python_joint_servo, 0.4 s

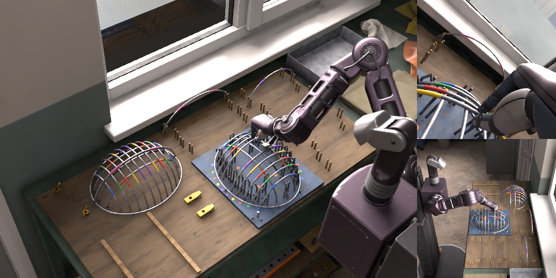R joints 127 23 -127 132 52 -73 124, 471 -46 138, 23 -1 -97, 97 -10 23, 0, tips 13 33 105, 14 46 106, 6 38 56, -8 35 50, -18 34 45. Torso joints 613. Base. Camera -252 757 1269, 52 -45 -73, -63 -78 3
arm.servo_j([2.211, 0.408, -2.218, 2.297, 0.910, -1.269, 2.156])
arm.gripper.move(0.000)
arm.move_thumb(0.013, 0.033, 0.105)
arm.move_index(0.014, 0.046, 0.106)
arm.move_middle(0.006, 0.038, 0.056)
arm.move_ring(-0.008, 0.035, 0.050)
arm.move_little(-0.018, 0.034, 0.045)
torso.move(0.613)
base.move(0.000, 0.000, 0.000)

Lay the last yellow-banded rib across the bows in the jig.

arm.servo_j([2.189, 0.407, -2.251, 2.307, 0.861, -1.268, 2.188])
arm.move_thumb(0.013, 0.041, 0.102)
arm.move_index(0.015, 0.038, 0.103)
arm.move_middle(0.006, 0.037, 0.056)
arm.move_ring(-0.009, 0.035, 0.050)
torso.move(0.614)
